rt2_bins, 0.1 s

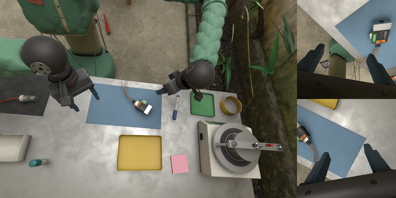R 678 236 189, 22 20 -95, 51 -86 -6, 68. L 596 555 137, -24 -22 -94, 55 -83 5, 85. Camera 852 375 693, -33 16 -93, 7 99 14

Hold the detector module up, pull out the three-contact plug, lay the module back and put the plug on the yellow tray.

0 120 140 128 131 121 139 111 137 116 121 124 135 142 58
